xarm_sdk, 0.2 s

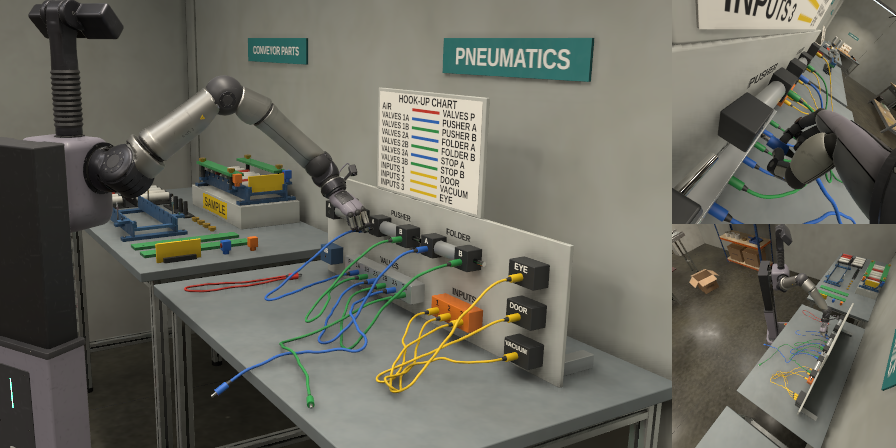R 424 -584 1033, 29 -18 -94, -53 -85 0, 2, tips 15 28 91, 16 48 92, 6 38 53, -8 36 47. Base. Camera -1214 -1454 1488, 84 49 -23, 50 -87 1
arm.set_servo_cartesian([424.0, -583.7, 1033.4, 179.9, -20.0, -32.1])
arm.set_gripper_position(23)
arm.move_thumb(14.8, 28.2, 90.7)
arm.move_index(15.6, 48.1, 92.2)
arm.move_middle(5.6, 37.9, 53.0)
arm.move_ring(-8.4, 35.8, 47.4)
base.move(0.0, 0.0, 0.0)

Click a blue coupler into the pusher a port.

arm.set_servo_cartesian([430.1, -586.3, 1033.9, 179.9, -20.1, -32.1])
arm.set_gripper_position(0)
arm.move_thumb(18.1, 52.1, 73.8)
arm.move_index(20.4, 25.0, 72.8)
arm.move_middle(5.6, 37.5, 53.6)
arm.move_ring(-8.3, 35.1, 48.0)
base.move(0.2, 0.0, 0.0)
